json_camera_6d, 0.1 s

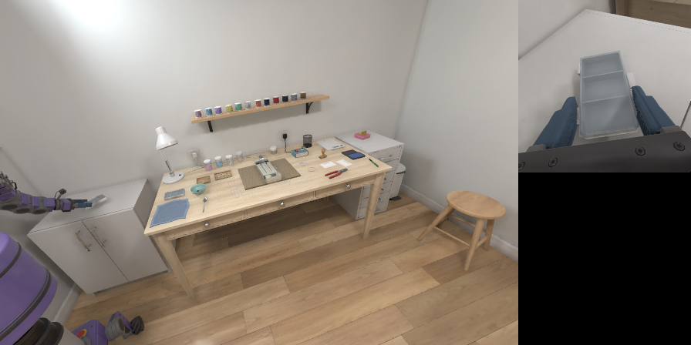R -1139 203 1274, 51 8 86, 84 19 -51, 72. Base. Camera 736, -12 -86 -50
{"arm": {"position": [-1.139, 0.203, 1.274], "rotation": [0.203, -0.979, -0.034, 0.836, 0.191, -0.514], "gripper": 0.072}, "base": [0.000, 0.000, 0.000]}

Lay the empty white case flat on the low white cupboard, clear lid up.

{"arm": {"position": [-1.138, 0.217, 1.284], "rotation": [0.195, -0.980, -0.041, 0.841, 0.189, -0.508], "gripper": 0.069}, "base": [0.000, 0.000, 0.000]}
